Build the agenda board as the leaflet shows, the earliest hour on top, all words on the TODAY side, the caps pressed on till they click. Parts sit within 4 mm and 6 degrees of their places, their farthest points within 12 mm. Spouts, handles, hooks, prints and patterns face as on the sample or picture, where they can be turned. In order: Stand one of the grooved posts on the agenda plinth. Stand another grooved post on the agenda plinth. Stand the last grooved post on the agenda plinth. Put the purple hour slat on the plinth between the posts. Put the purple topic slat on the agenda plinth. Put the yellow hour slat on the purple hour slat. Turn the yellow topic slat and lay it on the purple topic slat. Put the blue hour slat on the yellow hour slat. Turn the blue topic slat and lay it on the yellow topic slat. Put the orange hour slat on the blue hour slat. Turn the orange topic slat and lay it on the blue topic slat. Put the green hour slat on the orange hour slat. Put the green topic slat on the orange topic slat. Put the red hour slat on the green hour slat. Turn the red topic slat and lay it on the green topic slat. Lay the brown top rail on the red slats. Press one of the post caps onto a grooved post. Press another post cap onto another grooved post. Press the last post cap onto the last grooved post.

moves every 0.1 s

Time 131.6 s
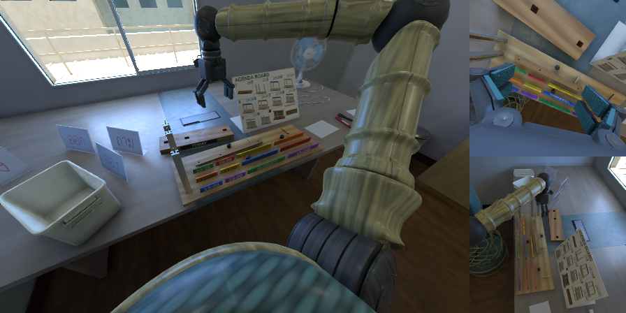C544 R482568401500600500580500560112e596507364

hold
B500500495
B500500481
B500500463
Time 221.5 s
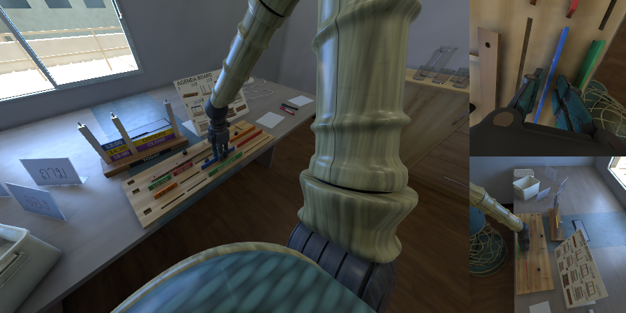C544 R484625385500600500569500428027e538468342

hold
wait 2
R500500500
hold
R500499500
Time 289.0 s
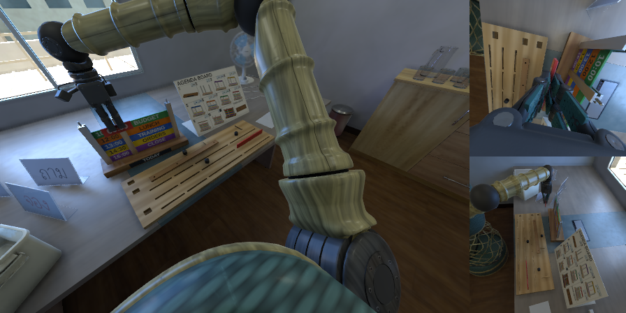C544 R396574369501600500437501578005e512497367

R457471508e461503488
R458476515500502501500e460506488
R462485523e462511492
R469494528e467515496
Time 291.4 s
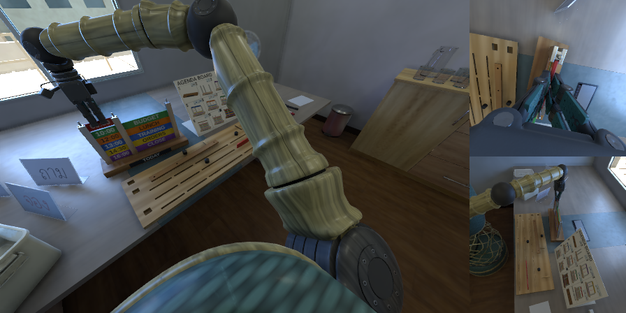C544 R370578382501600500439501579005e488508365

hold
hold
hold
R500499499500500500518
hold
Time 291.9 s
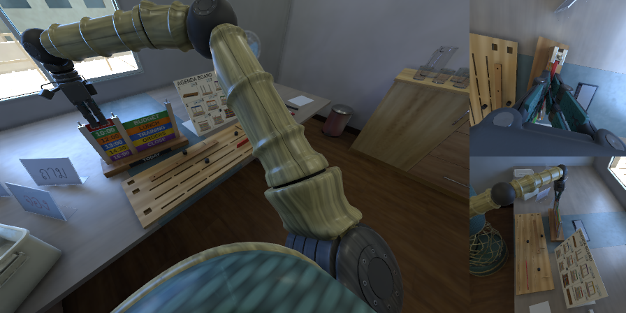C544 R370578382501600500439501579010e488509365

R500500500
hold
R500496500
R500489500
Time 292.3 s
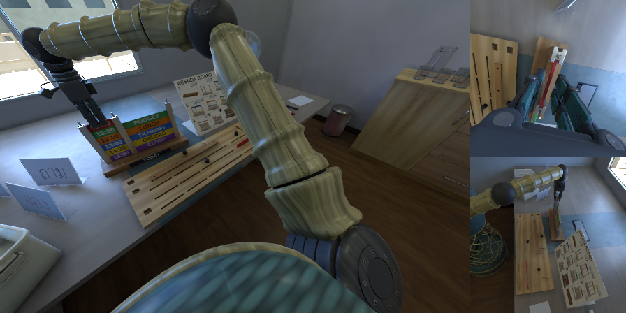C544 R370577382501600500439501579024e488508365

R504482495
R509478487
R518481477e521483499
R527489466e529482501
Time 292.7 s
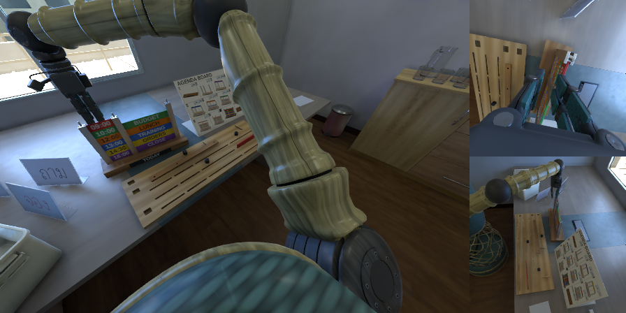C544 R374570376501600500439500579024e493503364

R535498466e536482502
R543503475e541486505
R547508491499499500504e545492510
R549513507e546499514
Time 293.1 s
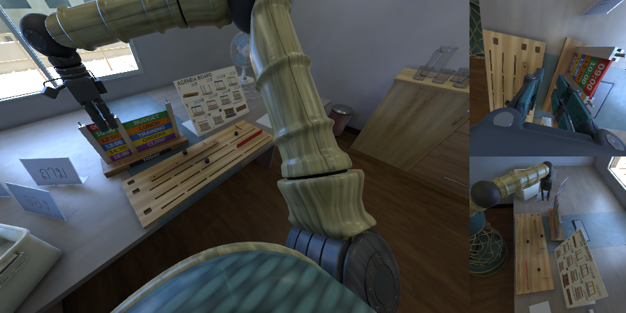C544 R395571367500600501438500579028e511496366

R548516516499499499500e546504515
R548517519499499499500e545508515
R548516520500499499500e545509513
R548516521500499500500e545510511
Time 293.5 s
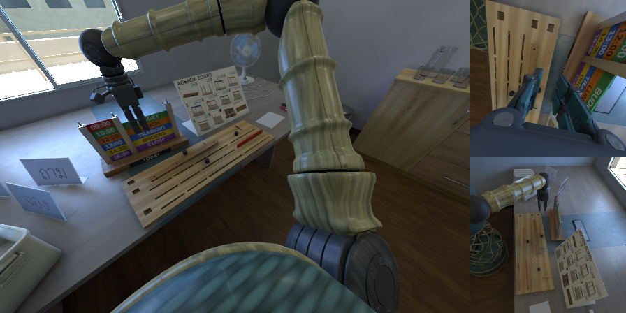C544 R416579375500600500437500578028e532499372

R547515520e545511510
R546515520500499499500e544512508
R546515520500498499500e543513506
R547516520e544514505
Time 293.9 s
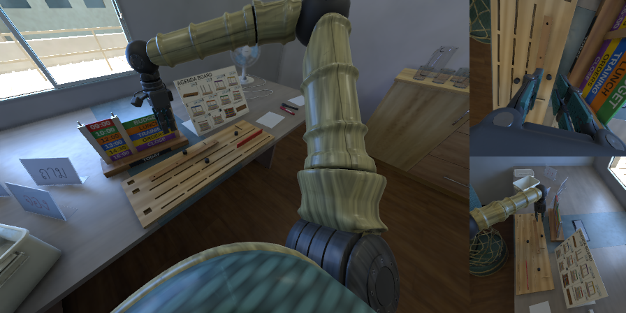C544 R434585383500600500436500577028e552504376

R547516520e545515504
R547516519500499499500e544517502
R547515519e545518500
R547515520500499500500e544519499
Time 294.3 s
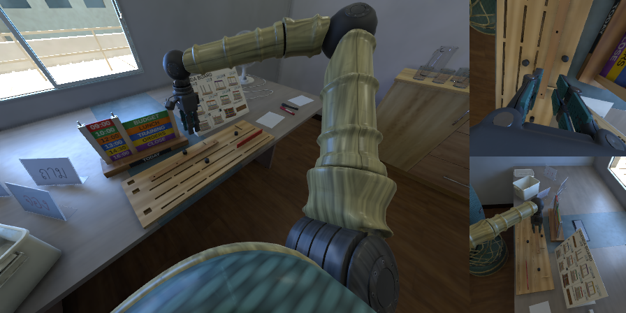C544 R458593393500600500435500576028e572512377

R546515520500499500500e543521498
R547516520500499499500e543523496
R547515519500499499500e542524494
R547515519e541524493
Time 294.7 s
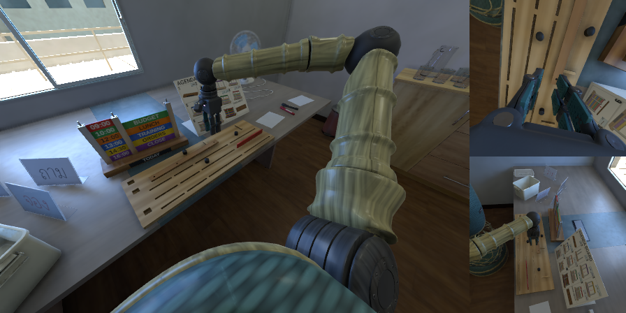C544 R478599401500600500433500575028e592522375

R546515520500499500500e540524491
R546516520e539527490
R547515519500499499500e537529489
R547515519501499499500e536530488
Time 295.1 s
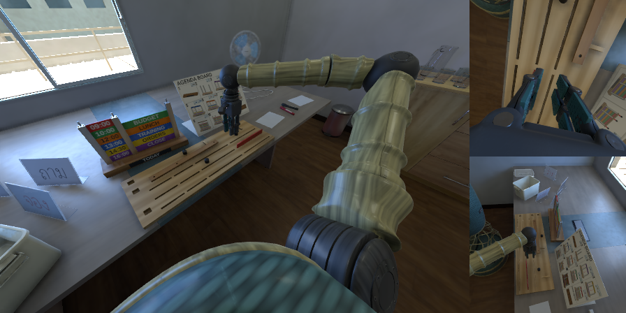C544 R499607410500600499432500574028e610534371

R546516520501499499500e534530487
R545518519e531531487
R539523516500499499500
R528529512
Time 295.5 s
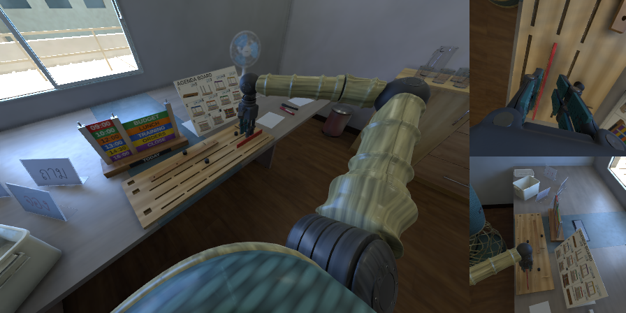C544 R517617418500600499431500573028e624549365

R515529507
R505523503
R500513500
hold
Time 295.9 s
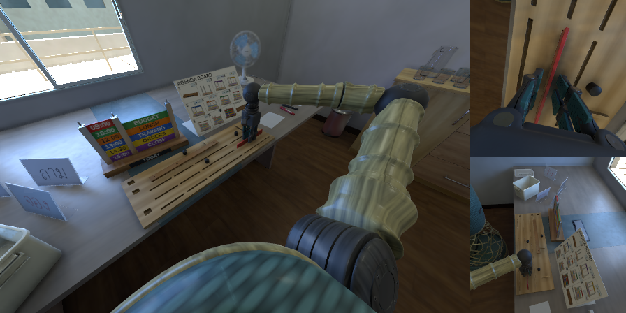C544 R520625419500600499431501573028e626553365

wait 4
R499499499
hold
hold
hold
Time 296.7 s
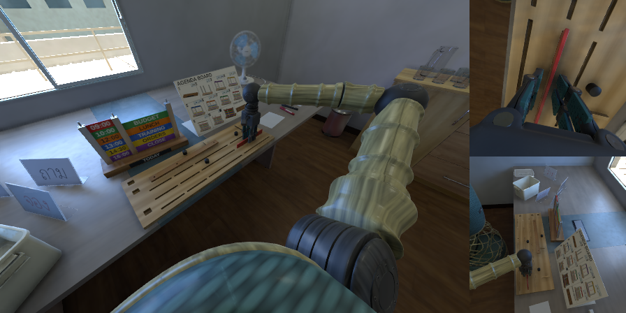C544 R520625419500600500431500573028e626552365

R499499500500500500472
hold
hold
R500500499
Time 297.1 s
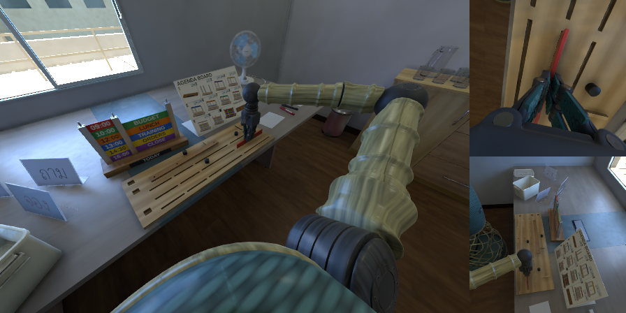C544 R520625419500600500431500573005e625552365

hold
hold
R500496499
R500489499
R499479499
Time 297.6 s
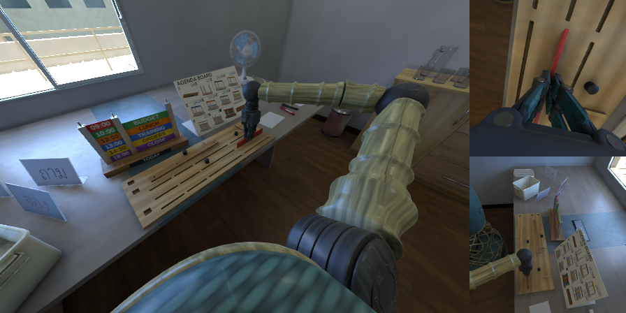C544 R520623419500600499431500572005e626552364

R497469499500502500500
R488464497500510500500e492486503
R474464494500521500500e482476508
R463468491500530499500e472466512
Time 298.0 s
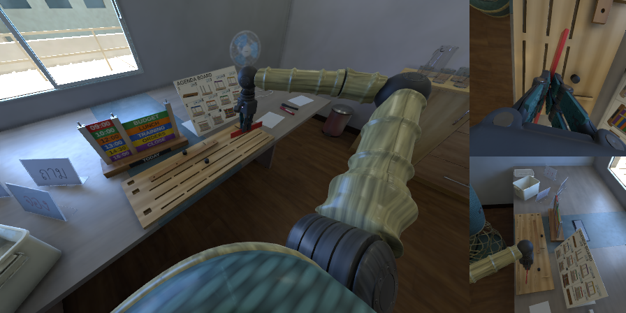C544 R512607417500600500449500586005e622546365

R456472490500536499500
R453476489500540500500
R453478489500541501500
R453478489500540501500e460465508
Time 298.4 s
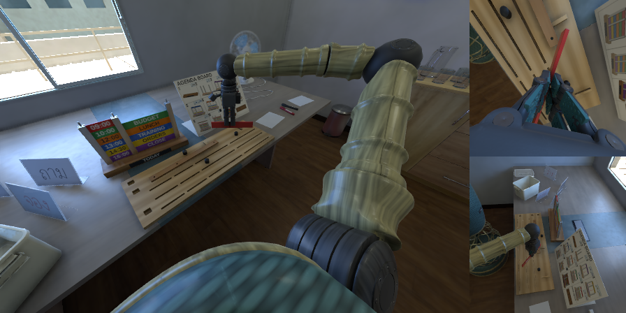C544 R492597413501600500507500600005e606528371

R453477489500539500500e459467506
R453477489500540500500e457466504
R453477489500540501500e457465501
R453477488500540501500e456465498
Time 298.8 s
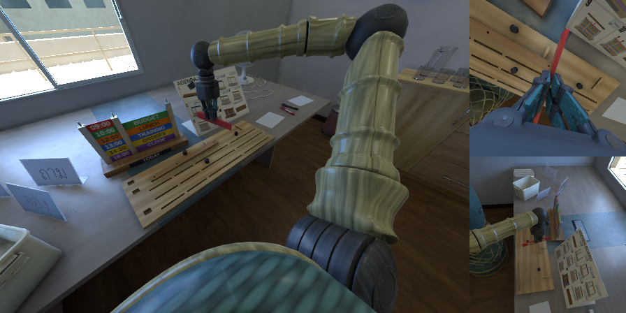C544 R471587408501600499562500578005e587512373

R454477489500540500500e455467495
R454477489501540500500e454468493
R453477489501540500500e453469490
R453477489500540501500e453470488
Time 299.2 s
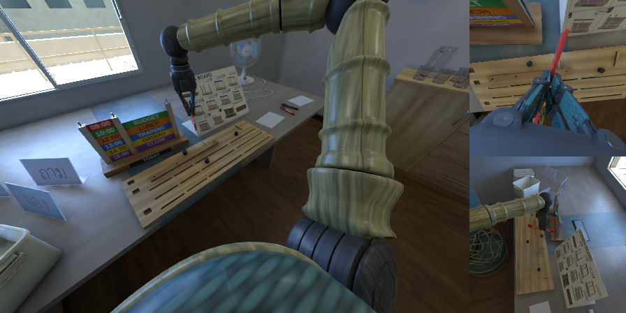C544 R453579404501600500594499535005e566498369

R454477489500540501500e453472485
R454477489501540500500e452473483
R454478489501540500500
R453478490501540501500
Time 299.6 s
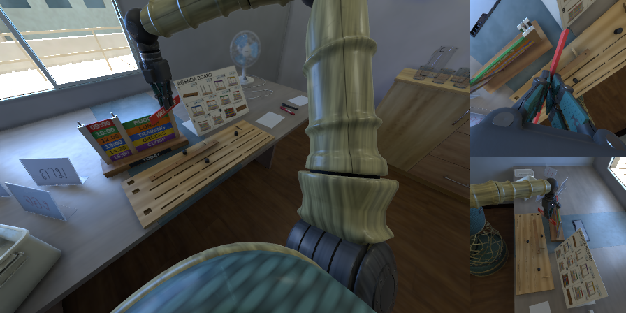C544 R430568399501600500595499467005e544485362

R453478490500539501500e450480478
R454481494500536500500e451487481
R456487501500532500500e452494485
R464494507501522501500e461501491
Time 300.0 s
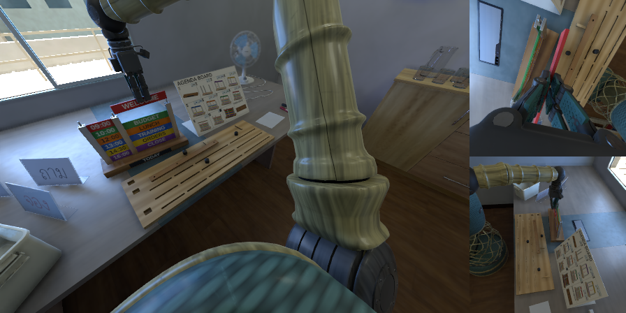C544 R411561398501600499566498425005e522479353

R478500510501511501500e476505498
R490503508500504501500
R497501504
hold
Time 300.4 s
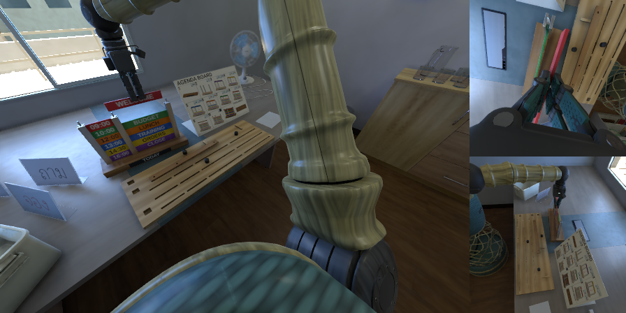C544 R406561400500600499561499421005e514481353

hold
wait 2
R500500500
R501500500
hold
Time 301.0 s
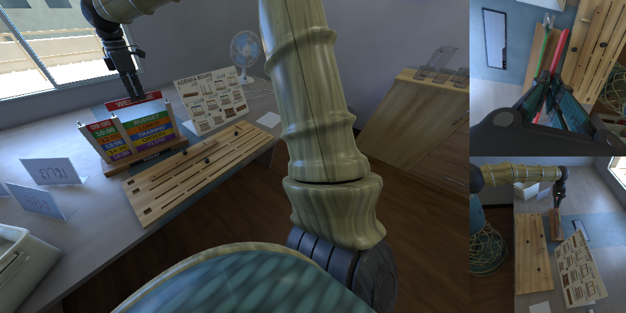C544 R407561400500600499561499421005e515481353

hold
hold
R498501506
R495504513
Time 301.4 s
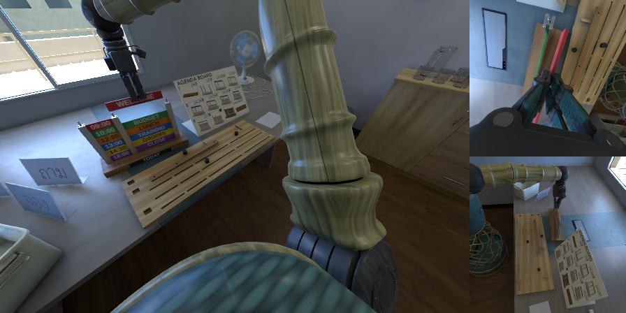C544 R406562402500600499561499421005e514481353

R494510517
R494515517
R496516511501500500500
R498515503e498506506
